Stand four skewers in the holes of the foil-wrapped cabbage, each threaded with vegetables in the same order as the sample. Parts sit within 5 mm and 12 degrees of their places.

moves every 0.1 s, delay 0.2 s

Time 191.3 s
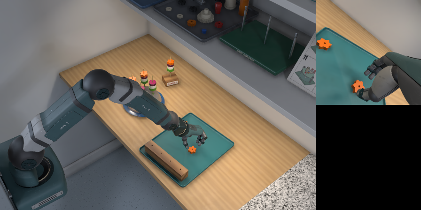C544 R537819515502600501593498537037t515521625i521573626m504573625e454703478

R500518499
R500515500
R500509500
R499506500
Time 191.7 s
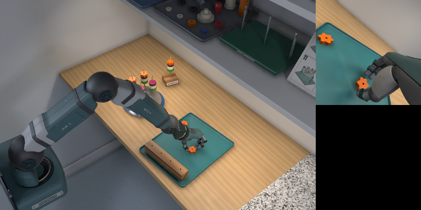C544 R537825515502600501593498537037t515521625i521573626m504573625e456707479

hold
hold
Rt500506500i500493500m500495500
hold
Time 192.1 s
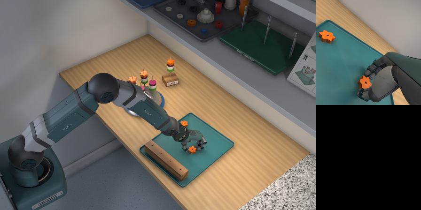C544 R537827515502600501593498537037t515521625i521573626m504573625e457708480

Ri500493500m500495500
Rt500501500i500498500m500495500
Ri500498499m500495500
Rt501505499i500495499m500500499
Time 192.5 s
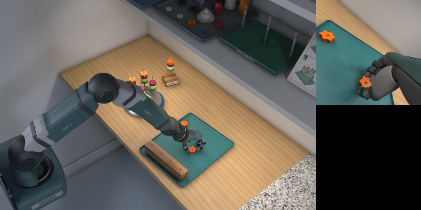C544 R537827515502600501593498537028t515524625i521567626m504567626e457708480

Rt501510498i500493498m500500499
Rt501513497i500492498m500499499
Rt501512497m500497499
Rt501507499i499494499m500498500
